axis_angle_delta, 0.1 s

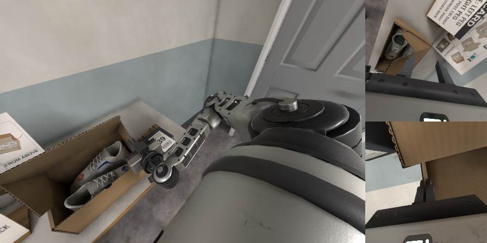R 430 -143 171, 99 -2 -17, 2 100 1, 2. L 464 141 328, 35 -2 -94, 86 39 32, 52. Base. Head -48 44. Camera 95 -62 551, 48 -54 -69, -75 -67 0

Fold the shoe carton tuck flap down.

right position: 0.0 0.0 0.0; rotation: 0.43 0.79 0.44 0.5; gripper: 0.0
left position: -0.3 -5.4 0.4; rotation: 0.23 0.53 -0.82 10.4; gripper: 5.5
base: 0.0 0.0 0.0
head: 0.1 0.0
